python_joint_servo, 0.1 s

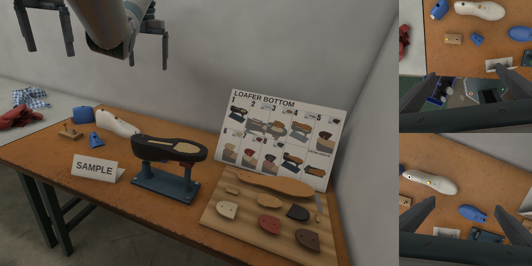R joints 52 -17 3 64 -15 -116 6, 737 -77 324, 2 -1 -100, -1 -100 1, 128. L joints 85 40 -91 114 85 -87 74, 548 181 376, 0 0 -100, 0 -100 0, 128. Torso joints 931. Base. Camera -114 -413 521, 87 10 -48, 16 -98 9
right.servo_j([0.913, -0.303, 0.052, 1.125, -0.268, -2.019, 0.099])
right.gripper.move(0.128)
left.servo_j([1.482, 0.707, -1.590, 1.989, 1.476, -1.527, 1.286])
left.gripper.move(0.128)
torso.move(0.931)
base.move(0.000, 0.000, 0.000)

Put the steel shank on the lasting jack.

right.servo_j([0.921, -0.253, -0.003, 1.149, -0.211, -2.006, 0.140])
left.servo_j([1.483, 0.707, -1.590, 1.989, 1.476, -1.527, 1.286])
